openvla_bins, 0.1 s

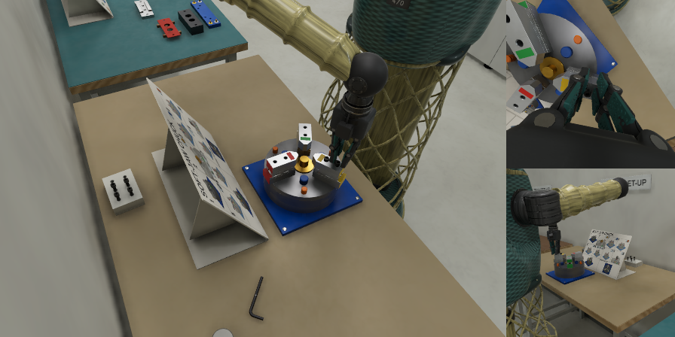R 218 -35 904, -1 65 76, 83 43 -36, 17. Base. Camera 832, 1 -65 -76

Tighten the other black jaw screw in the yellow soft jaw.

129 129 128 128 141 143 0 128 128 128
